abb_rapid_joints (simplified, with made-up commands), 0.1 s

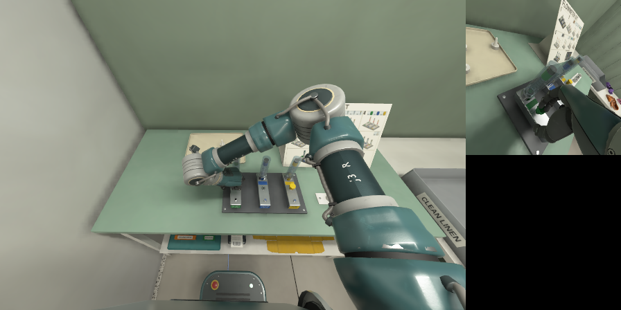R joints 95 4 -119 105 -102 98 -13, 430 16 932, 2 -2 -100, 43 -90 2, 32, tips 15 22 125, 23 70 125, 6 70 125, -10 41 66, -21 38 59. Torso joints 761. Base. Camera 127 0 1478, 64 1 -77, 2 -100 0
MoveAbsJ [95.1,3.6,-119.4,104.8,-102.1,97.9,-12.8], v10, fine, tool0;
g_MoveTo 32.1;
Set_thumb [14.7,22.4,124.8];
Set_index [23.1,69.5,125.2];
Set_middle [5.8,69.6,124.8];
Set_ring [-9.6,40.6,65.6];
Set_little [-21.1,38.5,59.2];
Set_torso [760.9];
Set_base [0.0,0.0,0.0];

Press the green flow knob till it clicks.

MoveAbsJ [95.0,4.4,-119.2,105.3,-102.0,96.9,-13.2], v40, fine, tool0;
g_MoveTo 36.5;
Set_thumb [14.9,22.6,124.8];
Set_index [24.2,73.5,126.5];
Set_middle [5.9,74.0,127.0];
Set_ring [-9.6,40.6,65.7];
Set_little [-20.5,38.6,58.8];
Set_torso [760.0];
Set_base [0.2,0.1,0.0];
